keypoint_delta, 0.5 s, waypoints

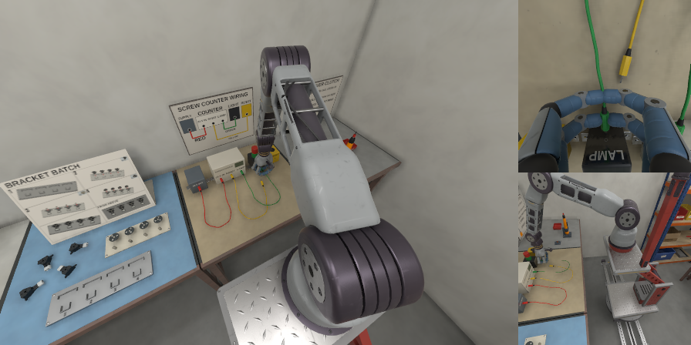R 23 742 649, -1 100 1, -89 0 -45, 0, tips 18 -6 129, 18 4 129, -18 11 129, -18 -11 129. Base. Head -27 49. Camera 772, 0 75 66, 100 0 0

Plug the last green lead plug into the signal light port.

R492500513500500502500500502t501517487i500474478m500475480r500525480 B500500500
